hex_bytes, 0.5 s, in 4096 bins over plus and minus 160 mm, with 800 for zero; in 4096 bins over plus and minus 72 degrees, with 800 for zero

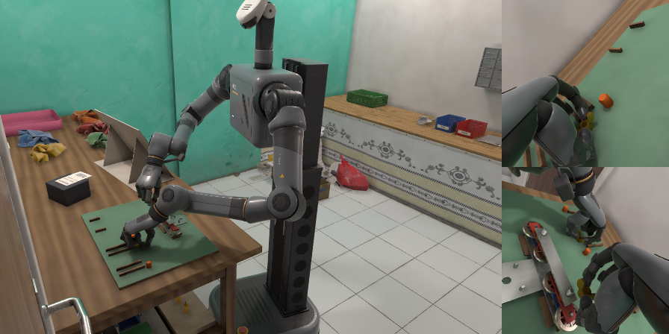R -336 660 1157, -1 100 -2, -30 -2 -95, 3, tips 16 32 107, 25 57 109, 6 45 63, -14 43 56. L -348 719 976, -13 99 -3, 96 14 24, 3, tips 17 -32 107, 25 -57 109, 6 -45 63, -13 -42 57. Base. Camera 1511, 1 40 92, 100 -3 0

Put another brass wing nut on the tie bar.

8BC7E77F4805807674FFF800800800800800800800800800800800800800800800800800800FFF800800800800800800800800800800800800800800800
